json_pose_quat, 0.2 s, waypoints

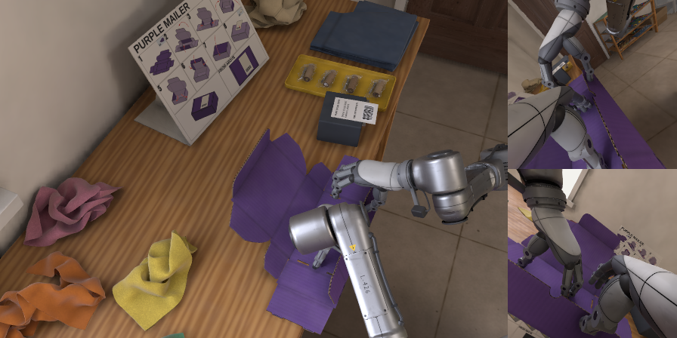R 668 -64 847, 26 0 -97, 97 -1 26, 62, tips 12 11 134, 25 89 135, 6 89 135, -11 89 131. L 682 35 796, 2 -3 -100, 2 100 -3, 104, tips 9 10 133, 24 -112 135, 6 -113 135, -12 -113 132. Base. Camera 558 685 1832, 28 -58 -77, -90 -43 -1
{"right": {"position": [0.668, -0.064, 0.847], "rotation": [0.092, 0.706, 0.696, 0.094], "gripper": 0.062, "thumb": [0.012, 0.011, 0.134], "index": [0.025, 0.089, 0.135], "middle": [0.006, 0.089, 0.135], "ring": [-0.011, 0.089, 0.131]}, "left": {"position": [0.682, 0.035, 0.796], "rotation": [0.009, 0.010, 1.000, -0.017], "gripper": 0.104, "thumb": [0.009, 0.010, 0.133], "index": [0.024, -0.112, 0.135], "middle": [0.006, -0.113, 0.135], "ring": [-0.012, -0.113, 0.132]}, "base": [0.000, 0.000, 0.000]}

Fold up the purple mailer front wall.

{"right": {"position": [0.650, -0.067, 0.855], "rotation": [0.100, 0.681, 0.718, 0.106], "gripper": 0.050, "thumb": [0.014, 0.022, 0.133], "index": [0.025, 0.088, 0.136], "ring": [-0.012, 0.089, 0.131]}, "left": {"position": [0.681, 0.036, 0.781], "rotation": [-0.001, 0.013, 1.000, -0.008], "thumb": [0.009, 0.008, 0.134], "middle": [0.007, -0.116, 0.136]}}
